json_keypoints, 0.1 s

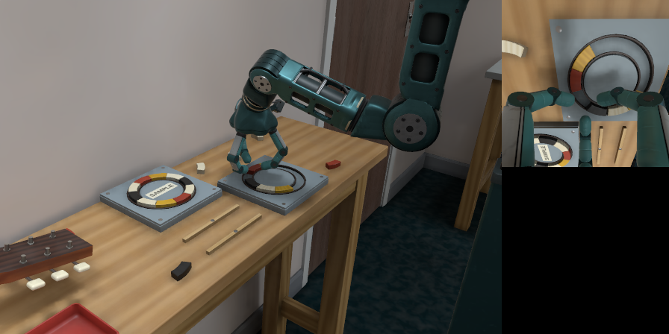R 392 4 40, 0 0 -100, -82 58 0, 37, tips 0 -26 136, 24 14 137, -23 14 137. Base. Camera -85 801 508, 46 -77 -45, -85 -53 3
{"arm": {"points": [392.1, 3.2, 160.2, 415.4, -12.9, 40.2, 368.7, 20.1, 40.3], "thumb": [0.0, -26.5, 136.2], "index": [23.5, 13.6, 136.8], "middle": [-23.5, 13.6, 137.0]}, "base": [0.0, 0.0, 0.000]}

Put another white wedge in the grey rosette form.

{"arm": {"points": [418.0, -45.8, 161.3, 438.1, -67.0, 41.4, 398.1, -24.7, 41.3], "thumb": [0.0, -26.5, 136.3], "index": [24.5, 13.5, 136.8], "middle": [-24.2, 14.0, 136.9]}, "base": [0.1, 0.0, 0.000]}
